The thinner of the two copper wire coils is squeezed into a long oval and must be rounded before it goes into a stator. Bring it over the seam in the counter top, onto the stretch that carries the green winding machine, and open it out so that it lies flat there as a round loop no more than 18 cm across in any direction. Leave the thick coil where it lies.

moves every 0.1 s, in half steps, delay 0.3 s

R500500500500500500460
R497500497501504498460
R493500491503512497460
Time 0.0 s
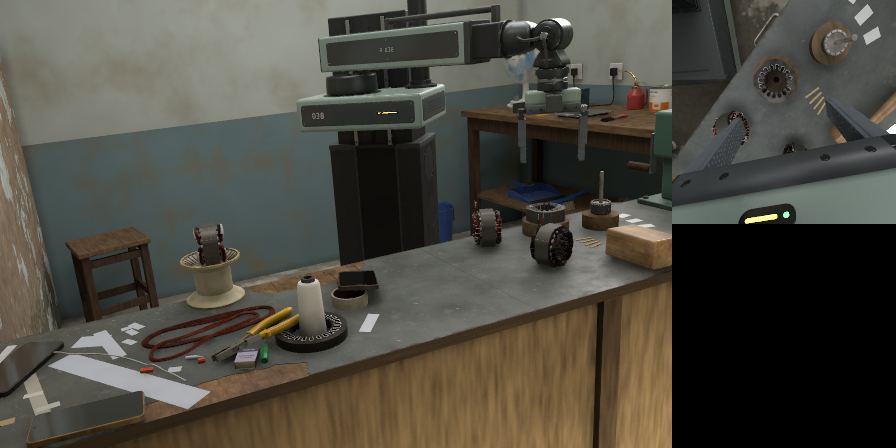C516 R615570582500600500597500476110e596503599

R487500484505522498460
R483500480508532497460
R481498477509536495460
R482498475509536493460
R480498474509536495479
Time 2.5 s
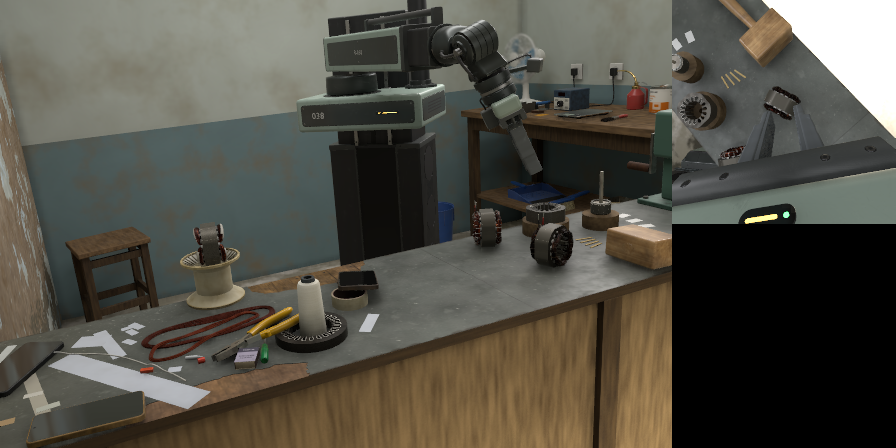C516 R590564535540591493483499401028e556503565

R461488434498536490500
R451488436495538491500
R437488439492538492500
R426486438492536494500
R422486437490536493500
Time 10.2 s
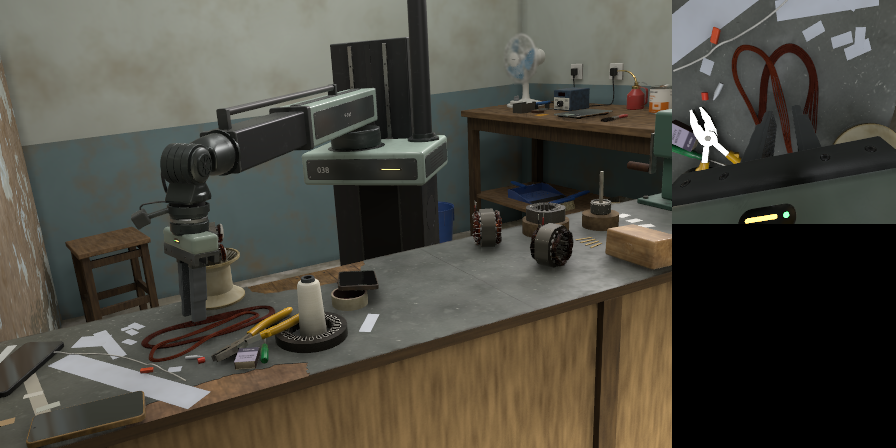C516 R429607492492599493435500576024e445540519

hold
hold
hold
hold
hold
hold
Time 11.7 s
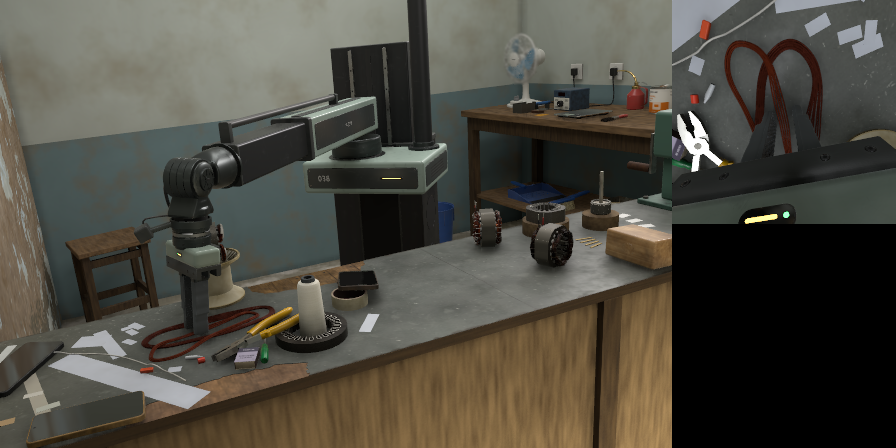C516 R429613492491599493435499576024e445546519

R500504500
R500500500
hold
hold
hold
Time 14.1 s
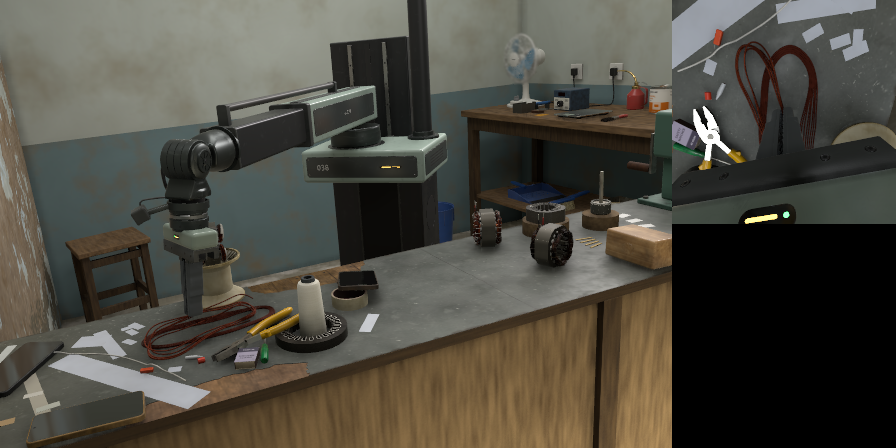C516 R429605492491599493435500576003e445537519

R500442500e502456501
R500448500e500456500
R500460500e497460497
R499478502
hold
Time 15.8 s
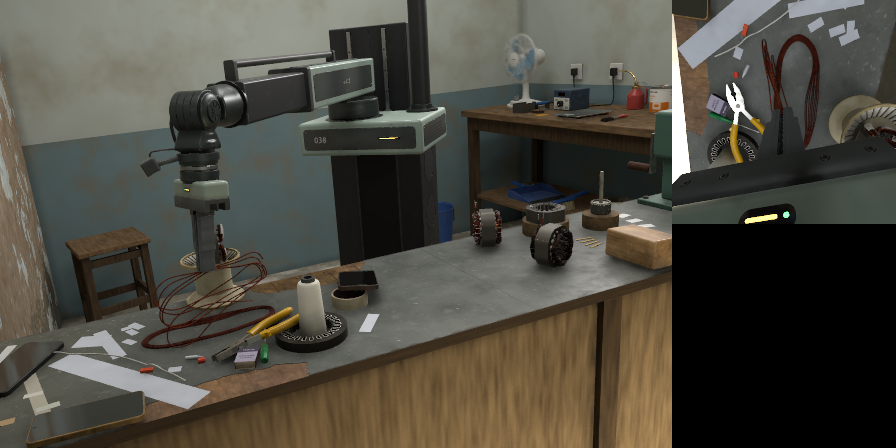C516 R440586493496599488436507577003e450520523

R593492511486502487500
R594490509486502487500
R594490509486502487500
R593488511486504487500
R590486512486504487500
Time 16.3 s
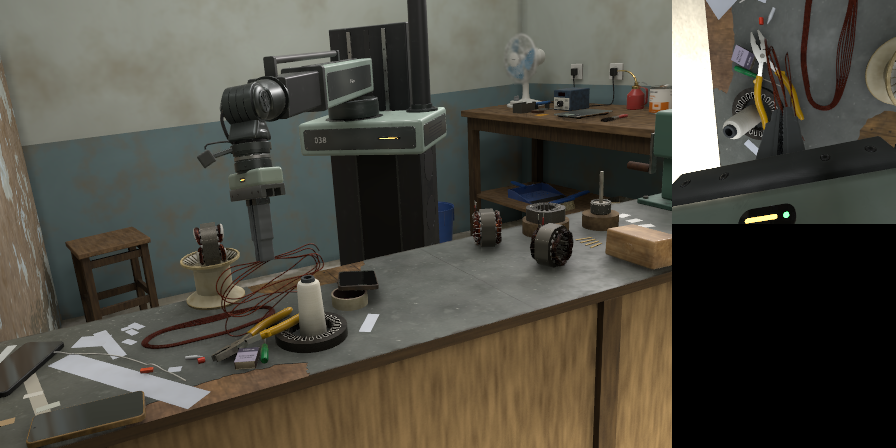C516 R465585495505597475439522576002e468520534

R591486510486502487500
R592484508488500488500
R591486510489502489500
R591486510491502492500
R593488511490502493500
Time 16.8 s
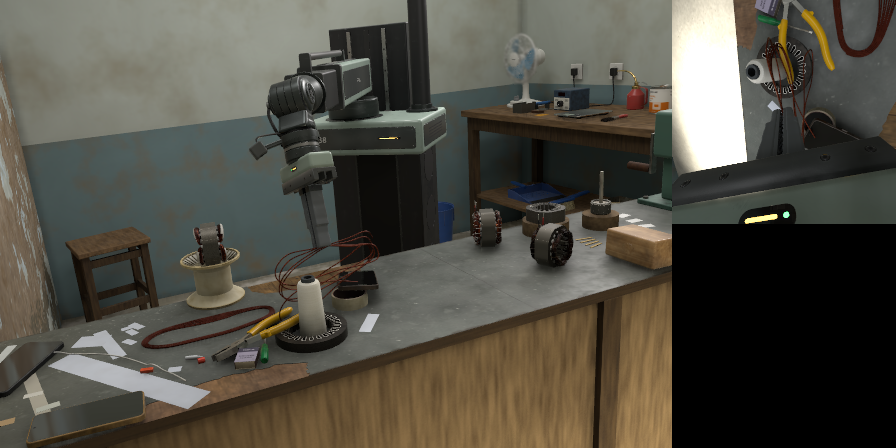C516 R490581498514592463444538574002e484520546

R594490509493502495500
R593492511494502493500
R591492510494502493500
R591492510493502495500
R591492510493502495500
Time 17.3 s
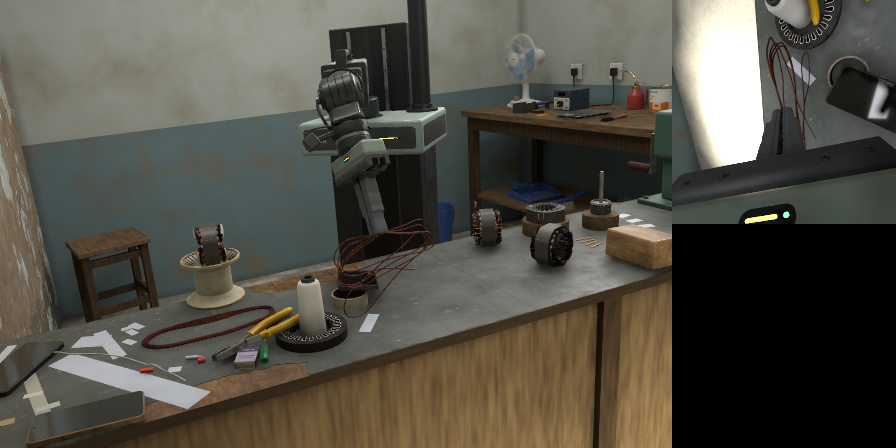C516 R512579500518588456448546572002e503520554

R591490510495502496500
R591490510495502496500
R592490508493502495500
R593492511493502495500
R591490510493502495500
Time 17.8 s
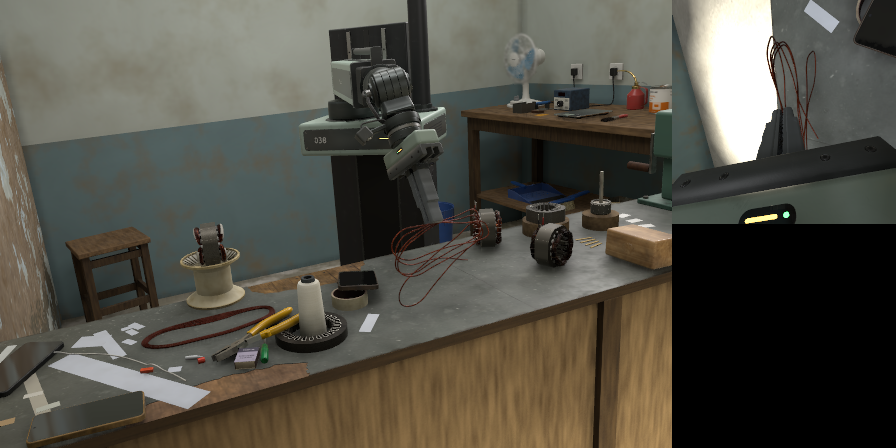C516 R539576503520585451452552571002e522520560

R587490511495502496500
R572492509495500496500
R552494507497500497500
R527496503
hold
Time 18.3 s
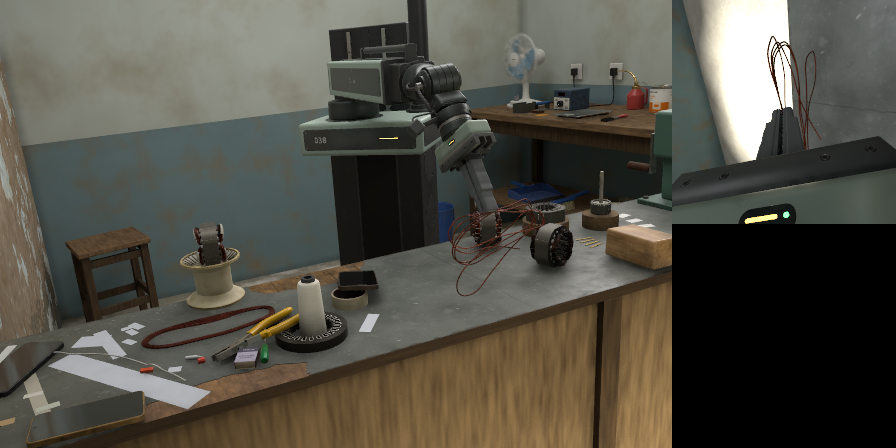C516 R563574505521582446455557569002e541520565

R500498500
hold
hold
R500504500
R500514500e500516500
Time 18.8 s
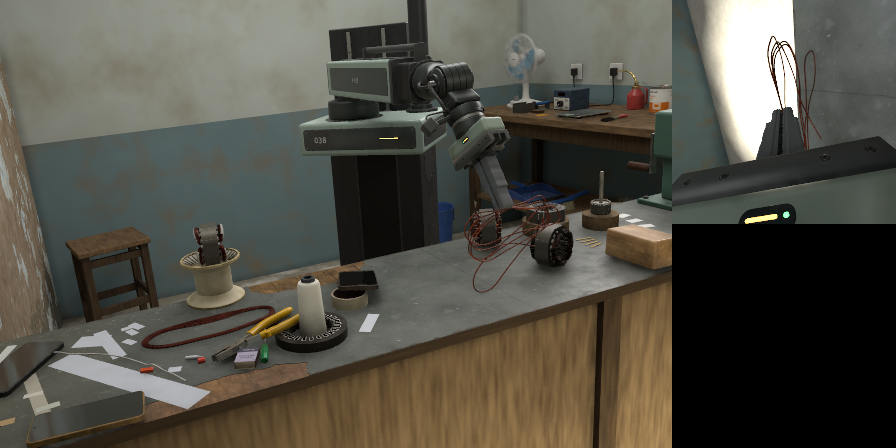C516 R568574505522581445456559568002e546520566

R500530500e500530500
R500544500e499540497
R500556500e501546492
R500558500e501546492
R500554500e502544494
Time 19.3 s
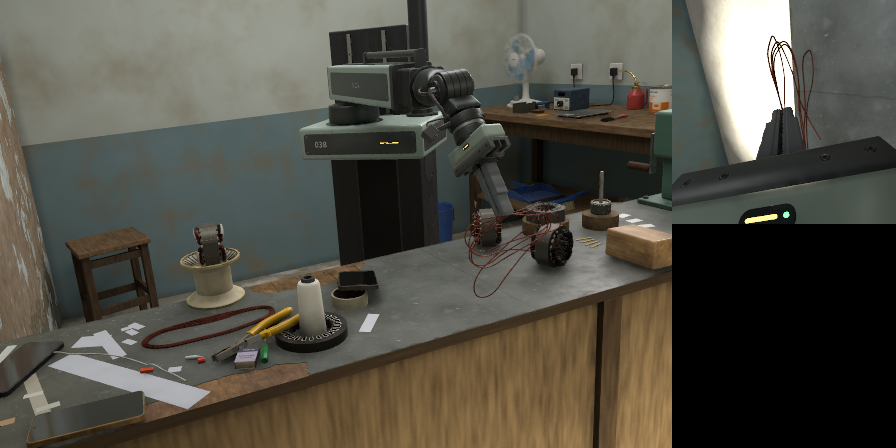C516 R568577505522581445456558568002e546523566

R500552500e501544498
R500550500e500544500
R500550500e500544500
R500550500e500544500
R500544500e498544504
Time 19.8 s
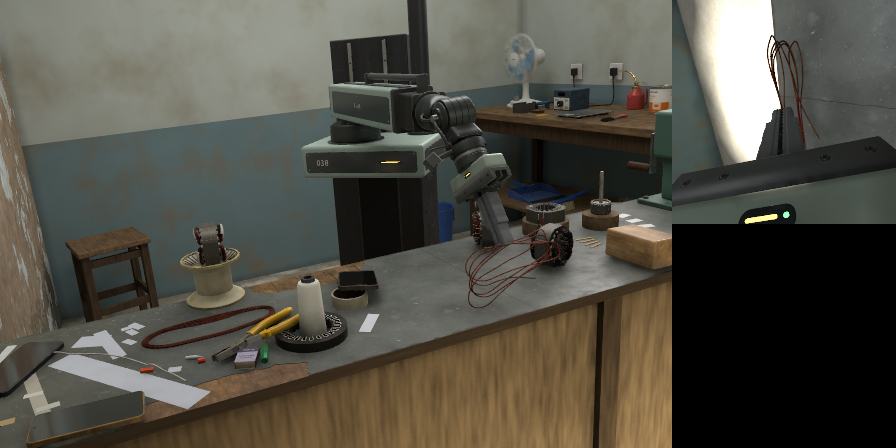C516 R568591505522582447456557569002e546535565

R500530500e497536507
Re496518505
hold
hold
hold
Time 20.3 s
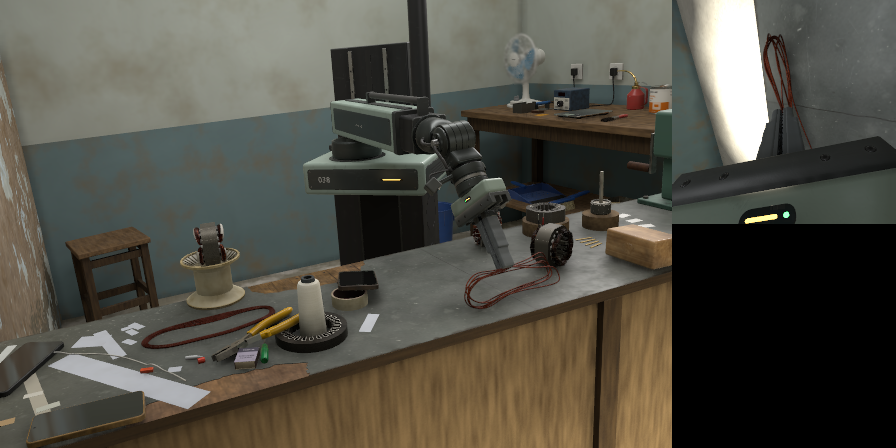C516 R568602505522581445456558568002e546547566

R497500501
R494502508501502503500
R489506517501504507500
R482508527501508513500
R477510534502508516500
R478518532510506517500
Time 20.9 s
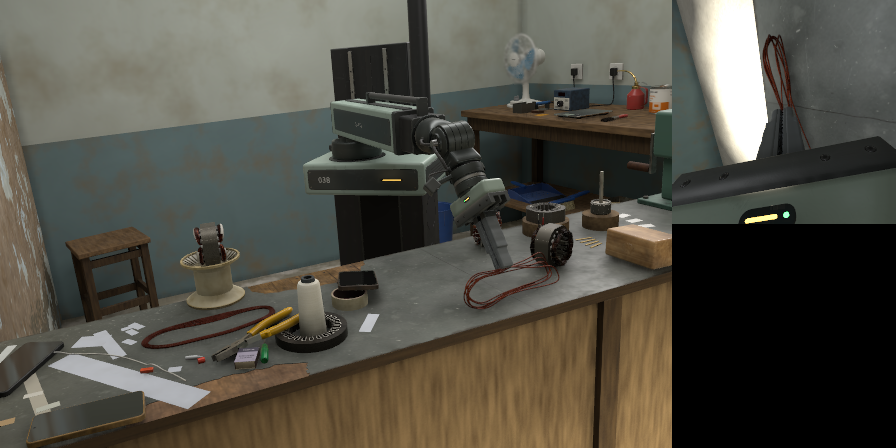C516 R568602506522581445456558569002e546547566

R482528527519502517500
R486530522524502515500
R487528521524500515500
R492524514523500516500
R494520508523500516500
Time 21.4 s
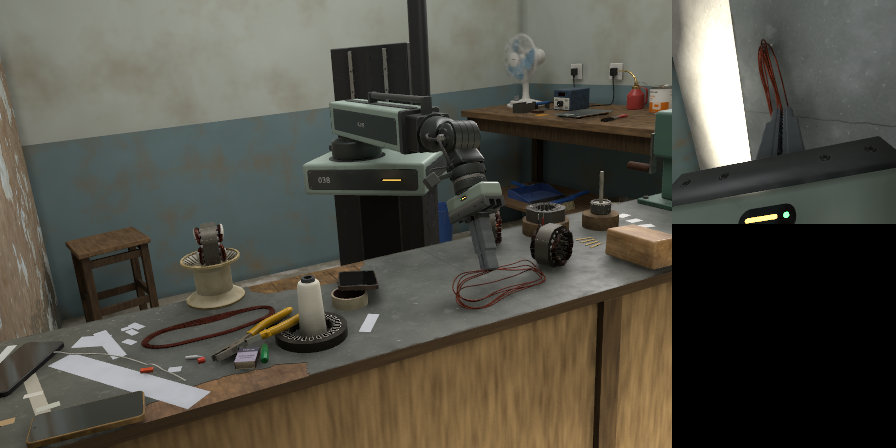C516 R563605513509586449453549574002e549547570

R496518505524500515500
R496514505524500515500
R498512506522500516500
R498508506522500516500
R496504505519500512500
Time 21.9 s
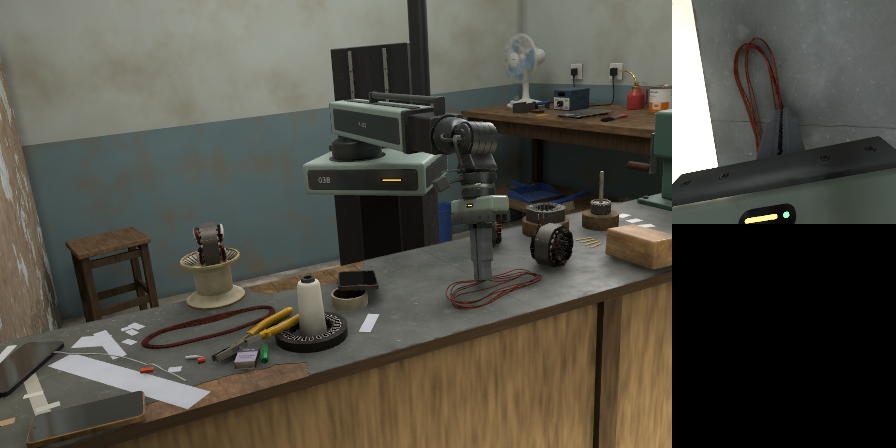C516 R560611517495596471448522582002e555547560

R497500503514500508500
hold
R500500500504500502500
hold
hold
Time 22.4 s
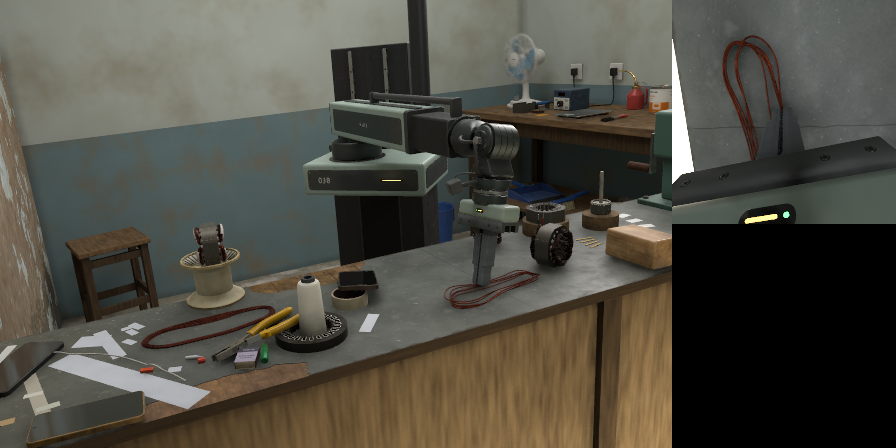C516 R560613518485598487446503584002e561548550

R500500500498500499510
hold
hold
hold
hold
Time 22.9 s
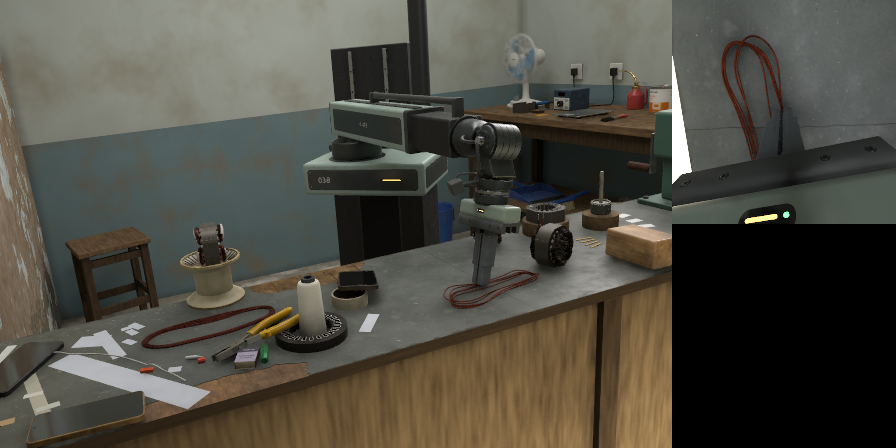C516 R560613518484598489446500584002e562547549

hold
R500496500498500506500
R500492500493500512500
R500488500490500519500
R499482497486502522500
R497480492487500521500
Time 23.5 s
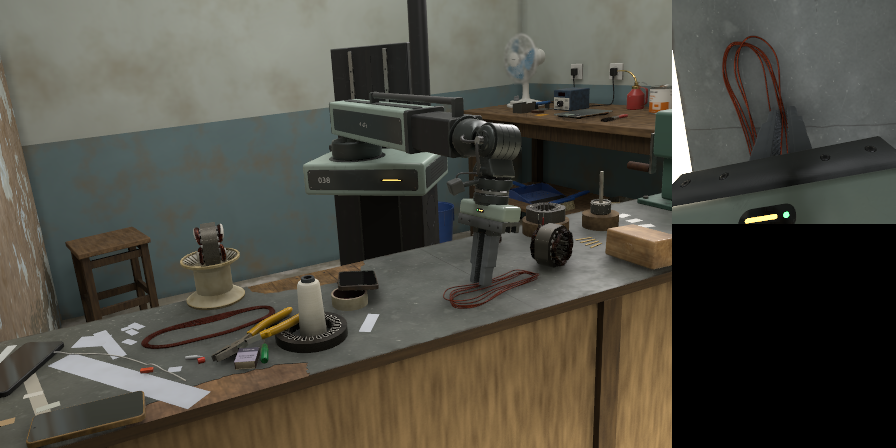C516 R559613518482598488446500584012e562547549

R488480482489500517500
R474486459493500510500
R464494441
R466498442
R476500459
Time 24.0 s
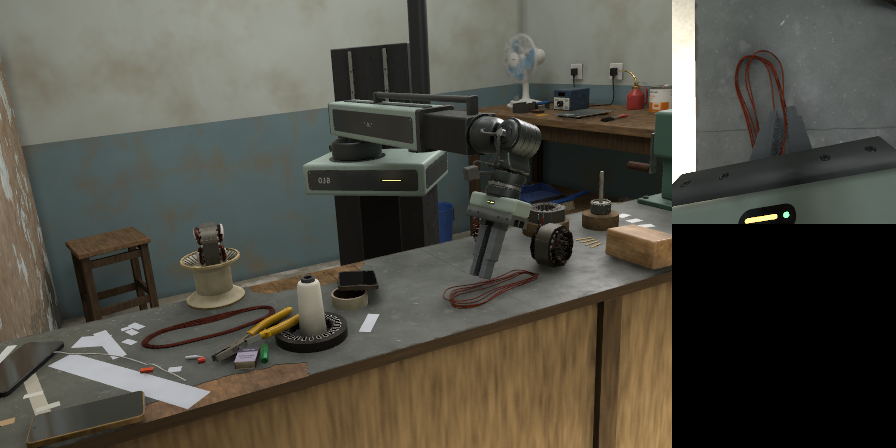C516 R558609517466591478446500584012e571548554

R489500480
R496500494
hold
hold
R501502503501506498488
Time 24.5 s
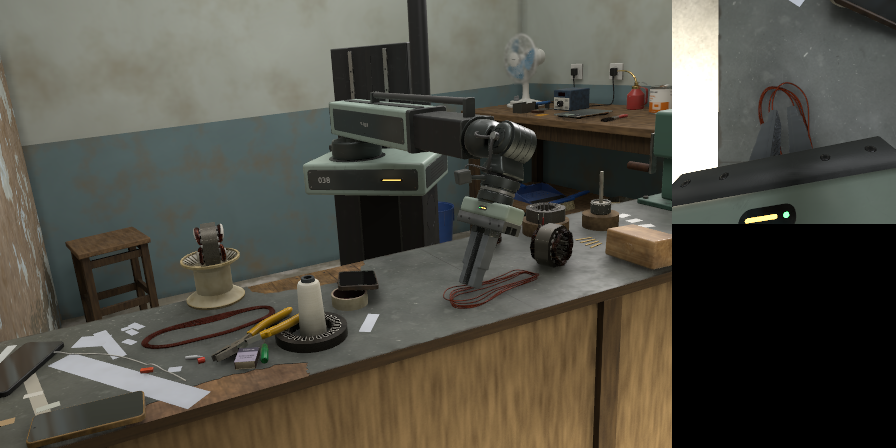C516 R551608505464591478447500585012e566547543

R502508505503510493500
R501516503509508484500
R500522500514502478500
R500518500513500479500
R500512500509500484500
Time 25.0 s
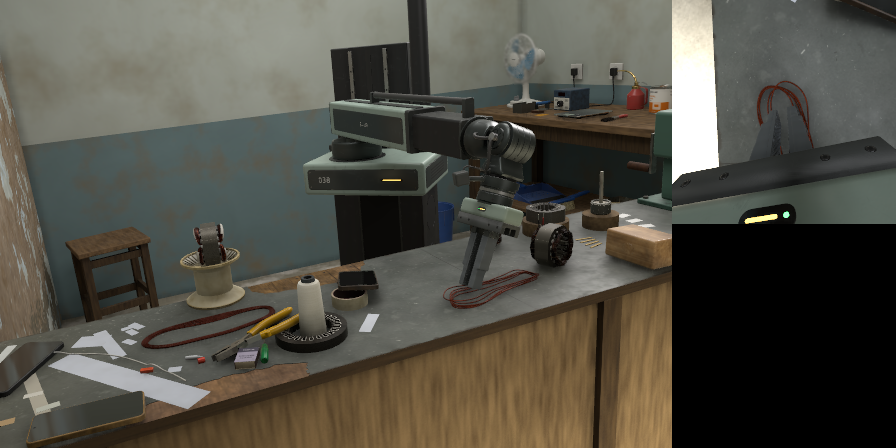C516 R552609505466592480450500586012e566547542

hold
hold
hold
R499502502501500498500
hold
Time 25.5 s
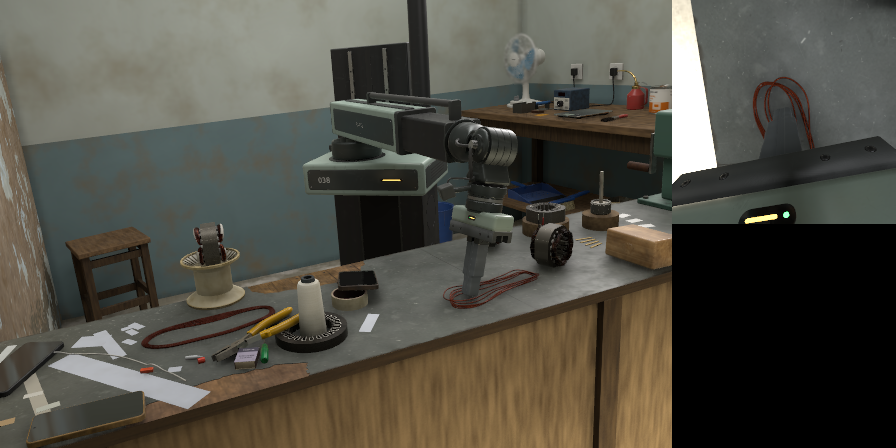C516 R552613505480597488451500587000e558547537

R500500500501500498500
hold
R500500500
hold
hold
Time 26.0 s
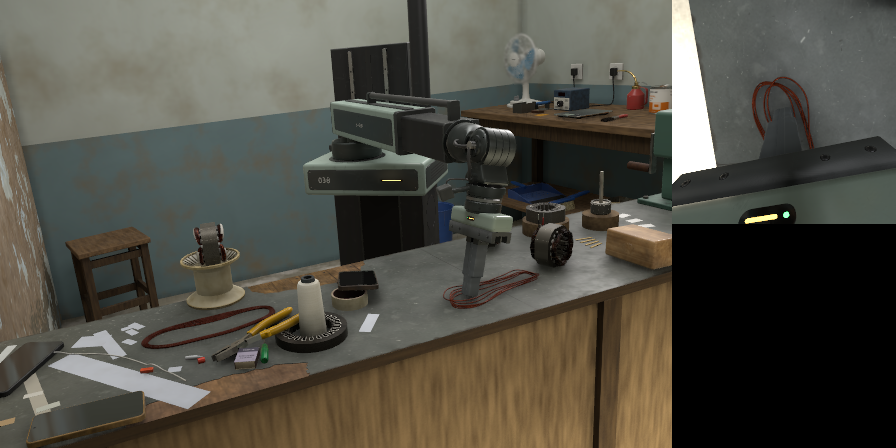C516 R552613506481597489451500587000e557548537

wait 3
R500502500
hold
R500502500
R500502500
R500504500
R500504500
R500500500
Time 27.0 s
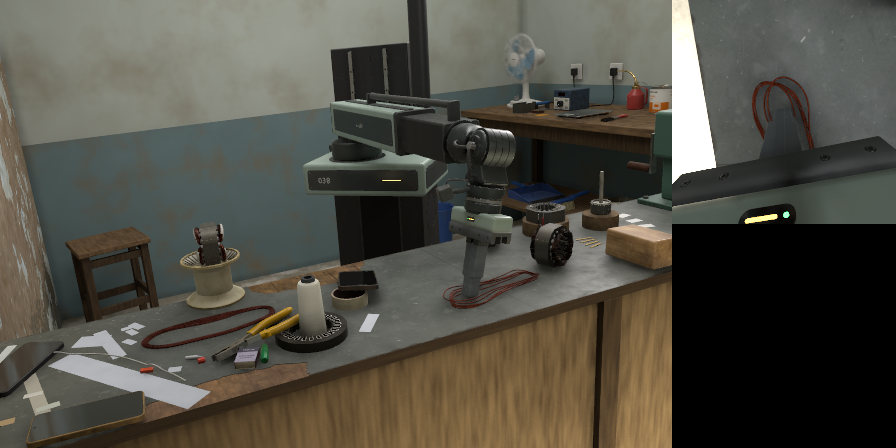C516 R552613506481598489451500587000e557548537

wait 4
R512500507
R527500518
R550498532500500500500
R562498537502500501500
R566498539
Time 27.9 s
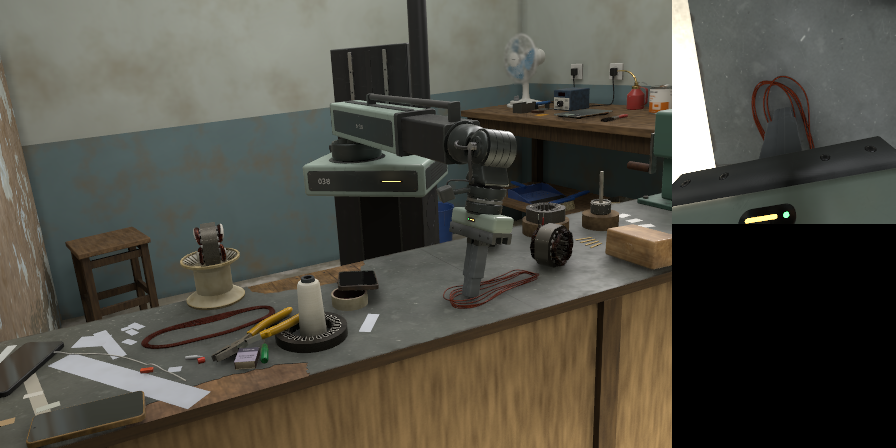C516 R552613506480597488451500587000e558548537

R561502535
R549500527
R537500520
R519500512
hold
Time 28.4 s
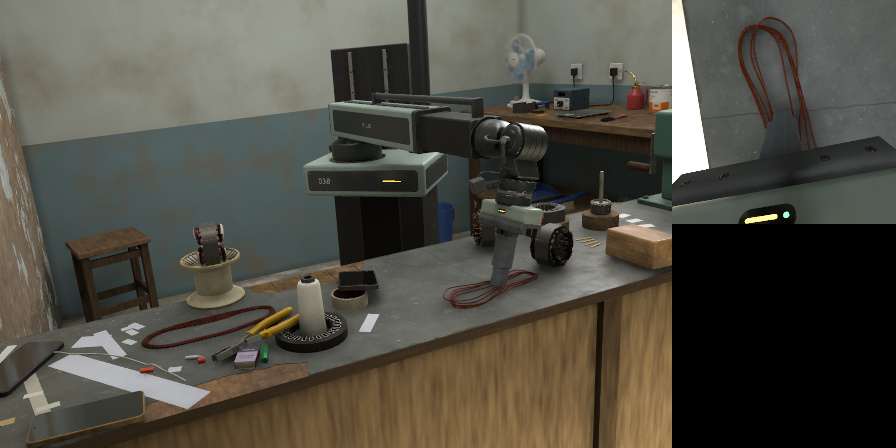C516 R567613515479597489451500587000e571548545

hold
hold
R500500500500500500540
R500500500500500500540
R500500500500500500540
R500500500500500500540
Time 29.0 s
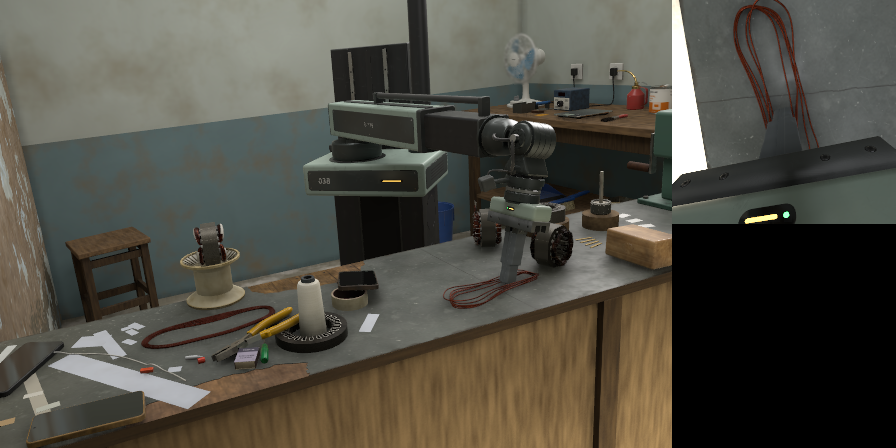C516 R572613517479597489451500587000e575548547

R500500500500500500540
R500500500500500500540
R500500500500500500540
R500500500500500500540
R500500500500500500531
hold
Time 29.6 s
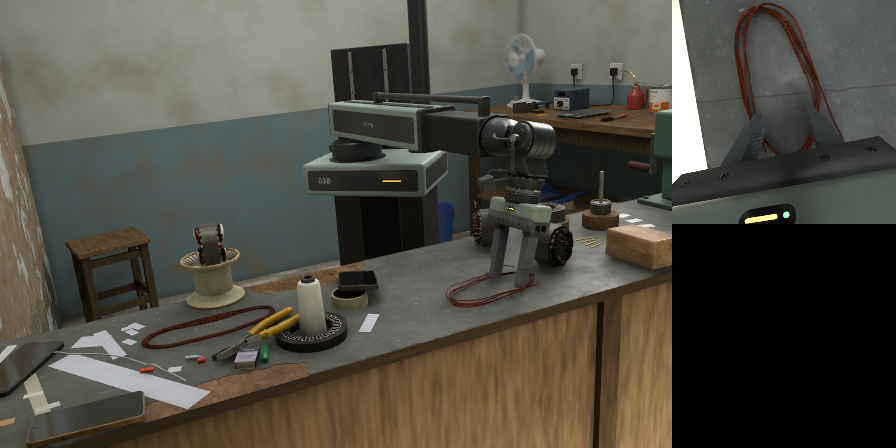C516 R572613517479597489451500587054e575548547

hold
hold
hold
R500500500500500500490
R500500500500500500490
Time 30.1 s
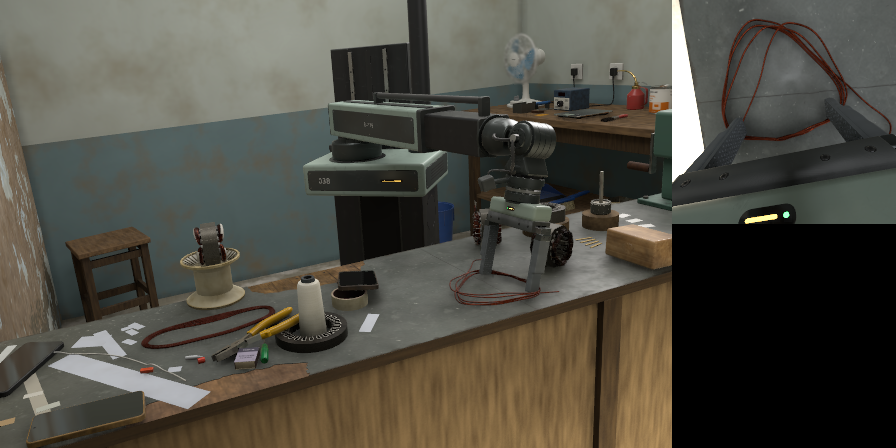C516 R572613517479597489451500587108e575548547

R500500500500500500490
hold
R500500500500500500490
R500500500500500500490
R498500499500500500490
R498500499500500500490
hold
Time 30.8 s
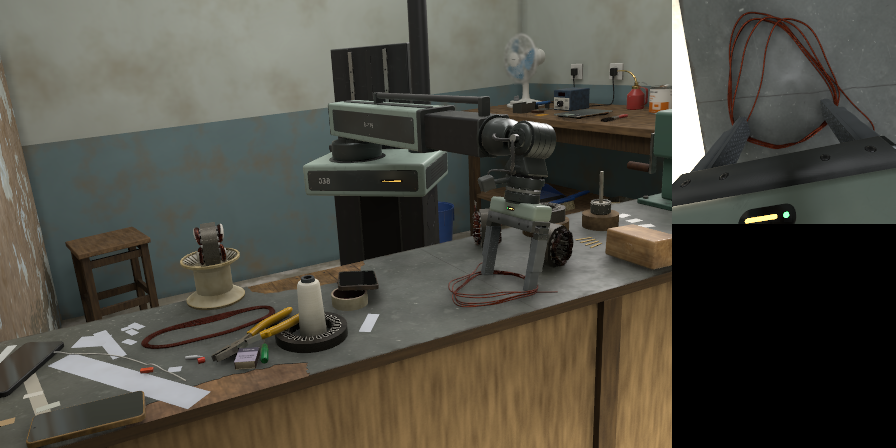C516 R572613517480597489451499587098e575548547

R500500500500500500490
R500500500500500500490
R500500500500500500490
hold
R500500500500500500490
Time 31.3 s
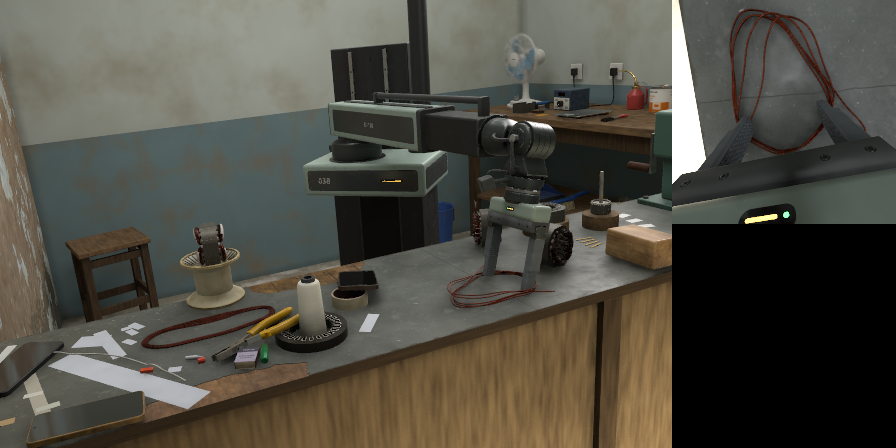C516 R572613517480597489451500587088e575548547

R500500500500500500490
R500500500500500500490
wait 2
R500500500500500500490
R500500500500500500490
R500500500500500500490
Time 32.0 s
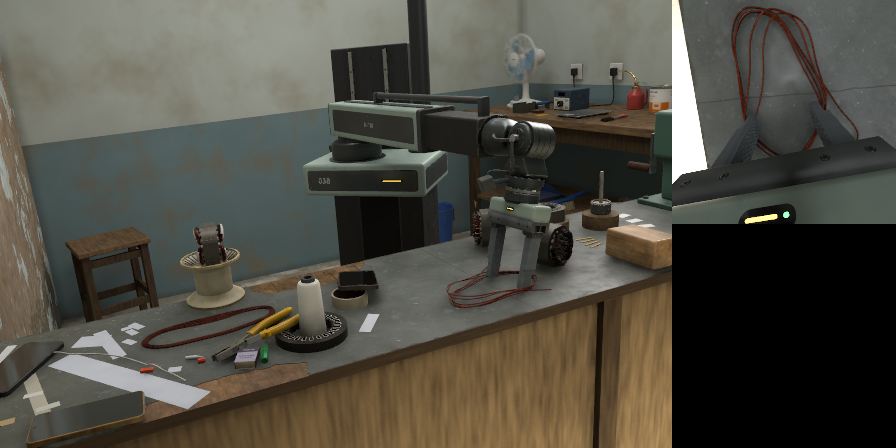C516 R572613517480597489451500587069e575548547

hold
R500500500500500500462
hold
hold
hold
hold
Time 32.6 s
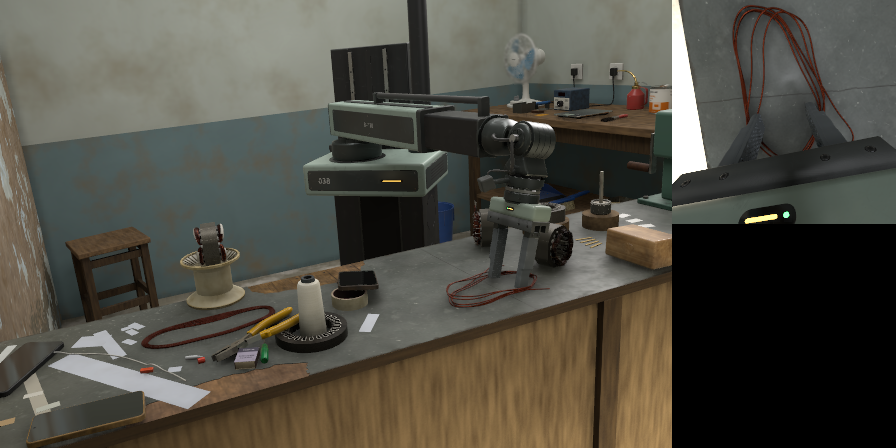C516 R572613517480597489451500587058e575548547

hold
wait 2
R500498500
R500494500
R500492500
R500494500
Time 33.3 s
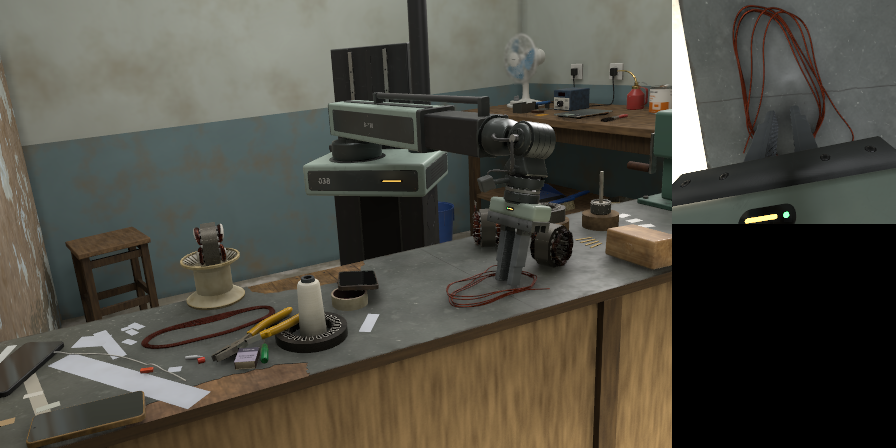C516 R572613517480597489451500587020e575548547

hold
hold
R489500495501502498487
R477502488503504493500
R462506482505506487500
R452506480506506485500
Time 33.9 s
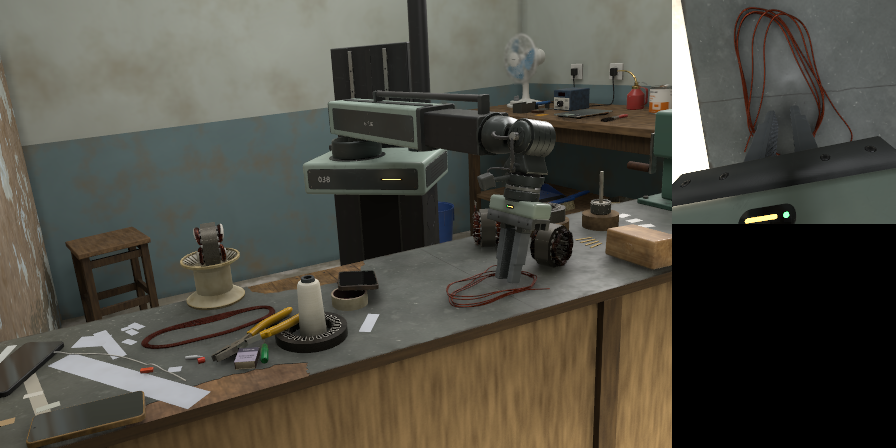C516 R572612517480597489451500587020e575547547

R447506477507508483500
R447504476509508484500
R457502479508506486500
R469500485504504491500
R483500493
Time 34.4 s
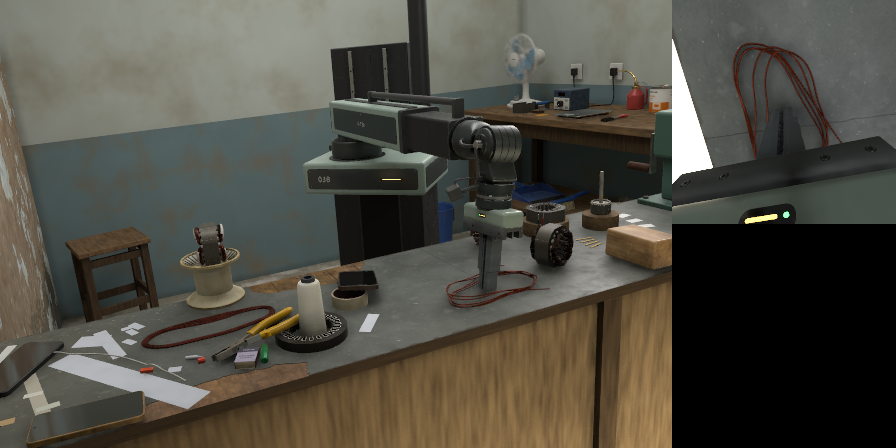C516 R560614512492600495456501590003e560547540

R494500498501500498500
hold
hold
hold
hold
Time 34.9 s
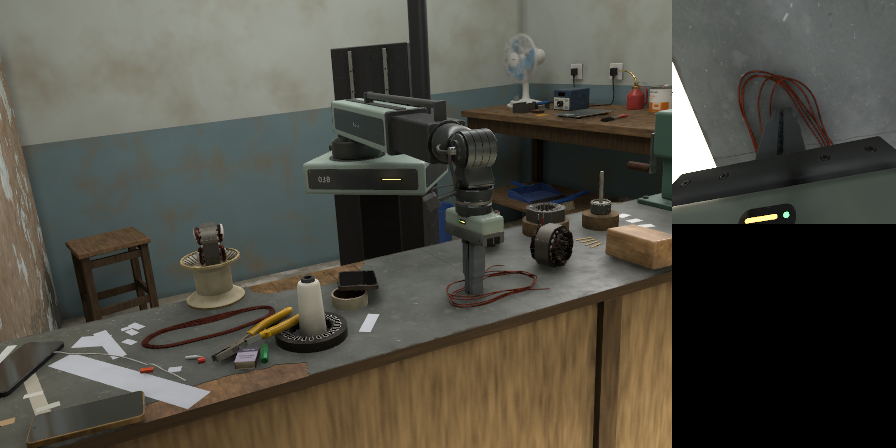C516 R554614509498600498458500591003e550547535

hold
R500498500
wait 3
R500500500500500500540
R500500500500500500540
R500500500500500500540
R500500500500500500540
R500500500500500500540
R500500500500500500540
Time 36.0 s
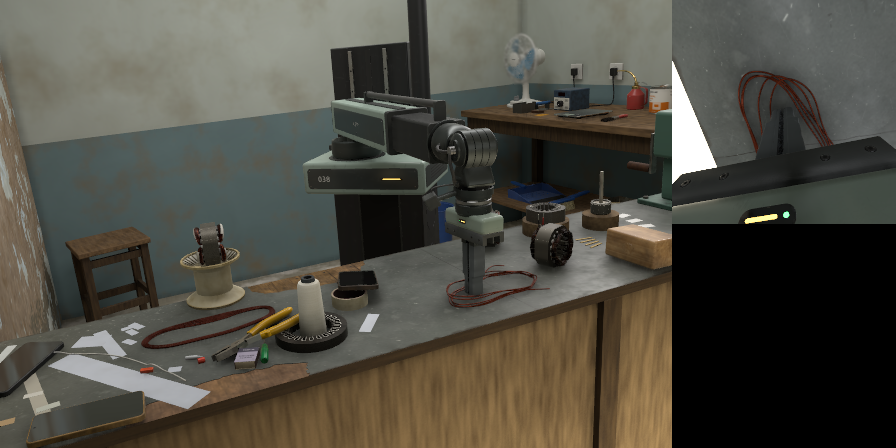C516 R554614509498600498458500591003e550547535

R500500500500500500540
R500500500500500500540
R500500500500500500540
R500500500500500500538
hold
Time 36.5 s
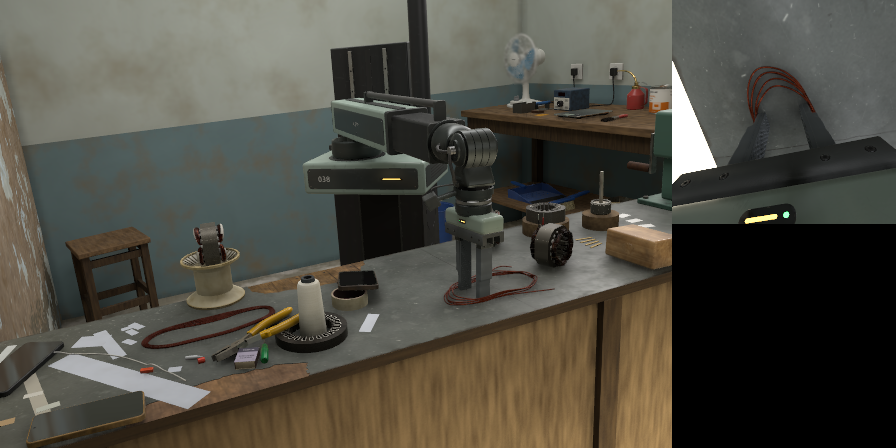C516 R554614509498600498458500591057e550547535

hold
hold
hold
hold
R500500500500500500490
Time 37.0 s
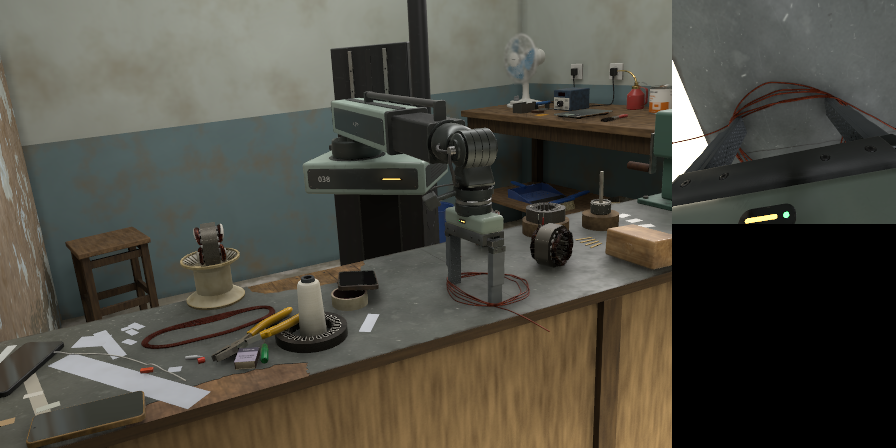C516 R554614509498600498458501591108e550547535

R500500500500500500490
R500500500500500500490
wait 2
R500500500500500500490
R500500500500500500490
R500500500500500500490
R500500500500500500490
